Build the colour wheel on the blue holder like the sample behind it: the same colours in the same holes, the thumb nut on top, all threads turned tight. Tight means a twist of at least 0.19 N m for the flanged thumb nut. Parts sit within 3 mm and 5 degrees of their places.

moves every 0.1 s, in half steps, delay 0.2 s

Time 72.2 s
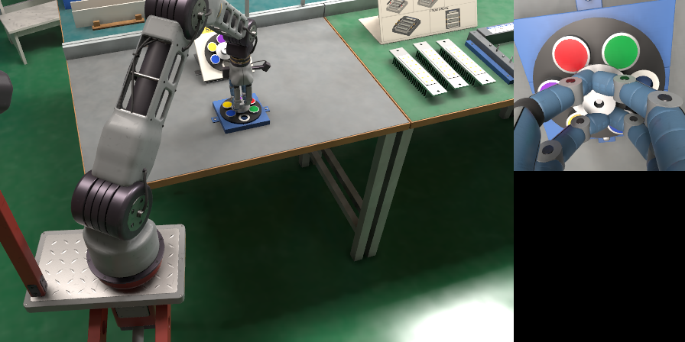C546 R489756578500600500523500403000t519491648i518501644m482512647r482502644e459639506

R499498498500528500500t500516493
hold
hold
hold
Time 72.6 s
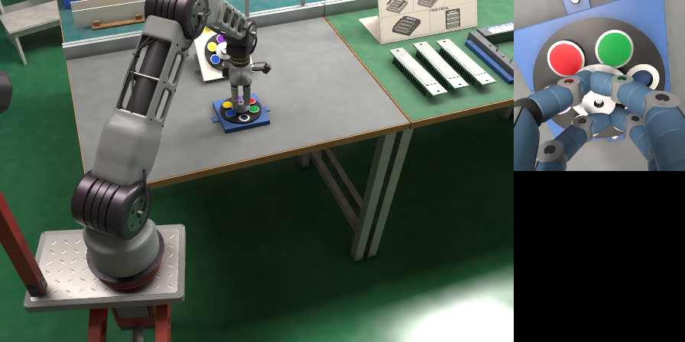C546 R489756578500600500508500400000t518490648i518499644m482513648r482504643e459639506

Rt500507496i500504499m500489495r500496500
Rt500487499i500524503m500509499r500474504
Rt500476499i500537503m500523499r500462504
Ri500541504m500524500r500460504
Rt500475501i500547505m500524501r500453505
R502494503500504500500t500483500i500540502r500453502
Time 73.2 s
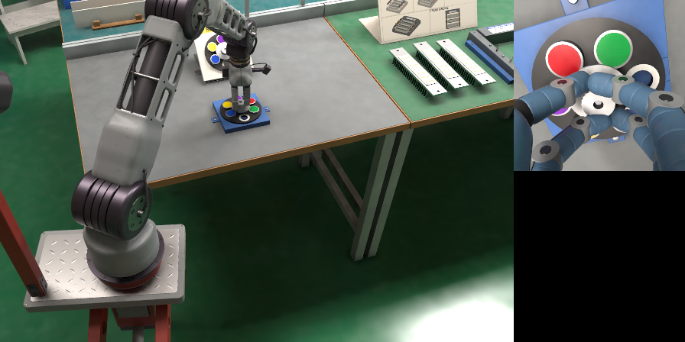C546 R489756578500600500508500400000t518484645i518499641m482517645r482503640e459639506

Rt500495500i500510500m500504500r500486500
Rt500501500i500498500r500501500
Ri500493501r500508501
Rm500499500
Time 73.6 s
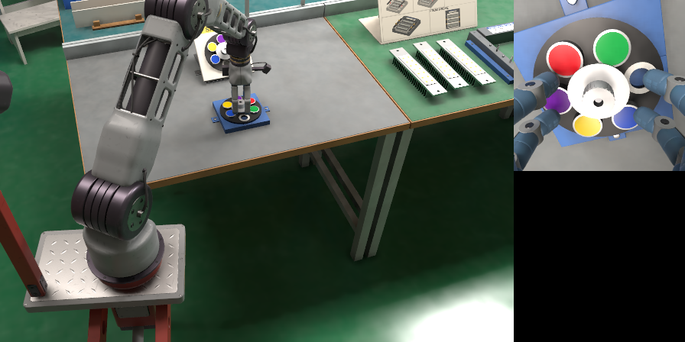C546 R489755578500600500506500400070t518459646i518545646m482539646r482454645e459639506

R500498500i500497500
R500496500
R500484500i500499500
R500468500
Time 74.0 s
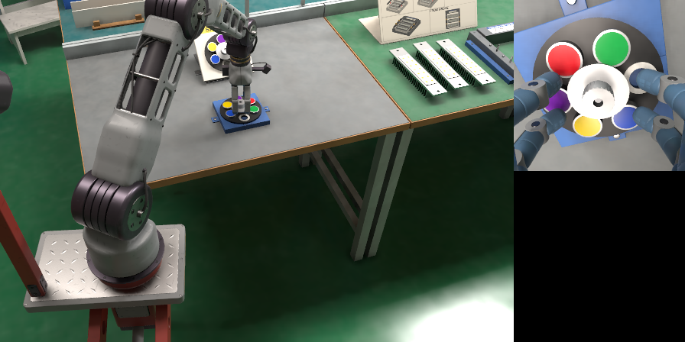C546 R489755578500600500506500400061t518462646i518539647m482538646r482462646e459639506

R500444500
R499426498
R497416495
R494416487
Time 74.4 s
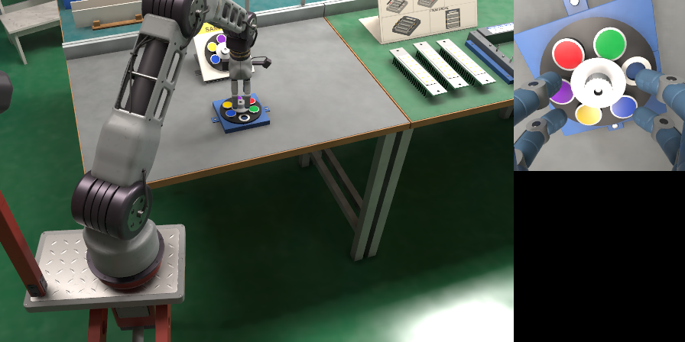C546 R489748578500600500506500400060t518462646i518538647m482538646r482462646e458636504

R486430471
R480452456
R480476453
R484492463
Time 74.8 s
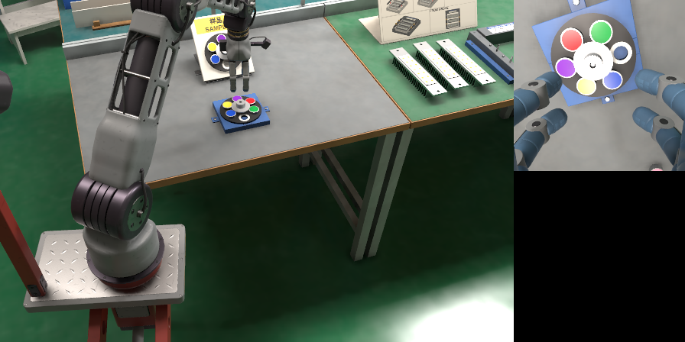C546 R488731574500600500506500400060t518462646i518538647m482538646r482462646e454627496

R492500479
hold
R499500498
hold
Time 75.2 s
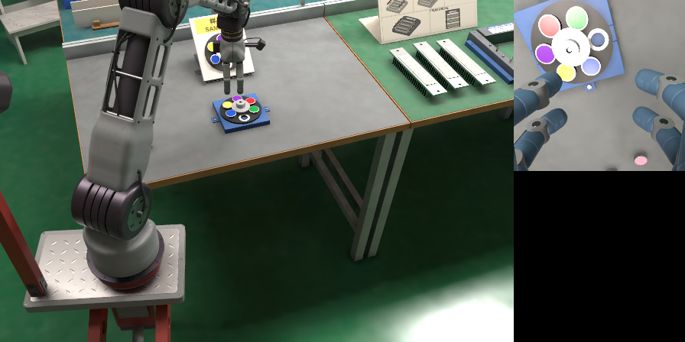C546 R484728566500600500506500400060t518462646i518538647m482538646r482462646e451622489

R500500500
hold
hold
hold
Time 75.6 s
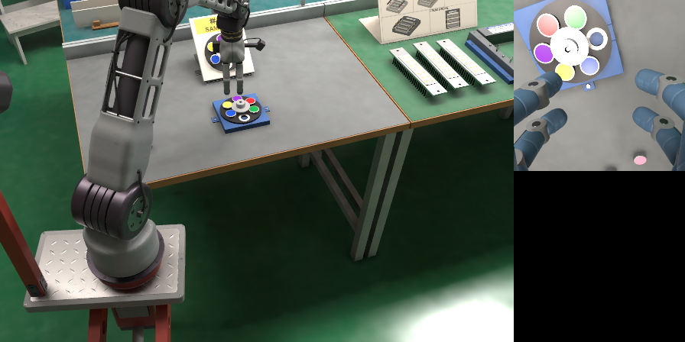C546 R484728566500600500506500400060t518462646i518538647m482538646r482462646e451622489

hold
hold
hold
hold
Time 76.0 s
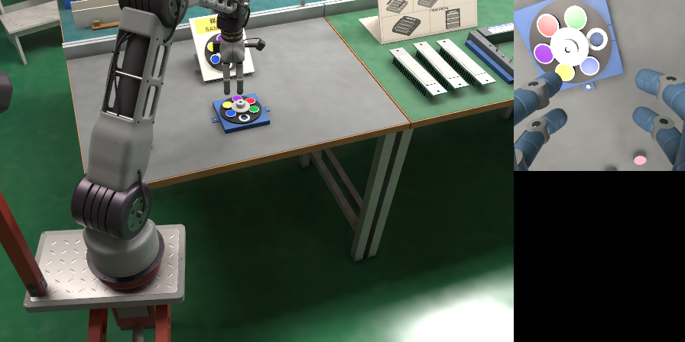C546 R484728566500600500506500400060t518462646i518538647m482538646r482462646e451622489

hold
hold
hold
hold
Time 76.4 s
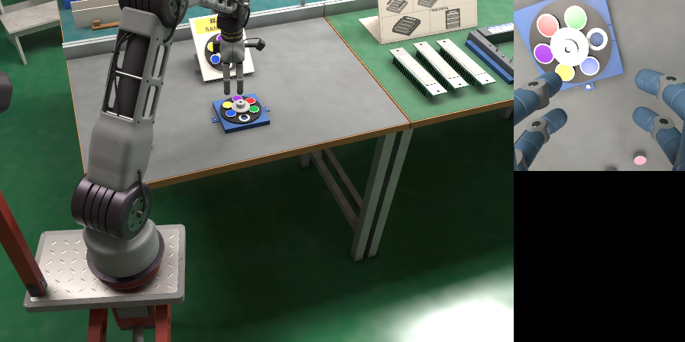C546 R484728566500600500506500400060t518462646i518538647m482538646r482462646e451622489

done
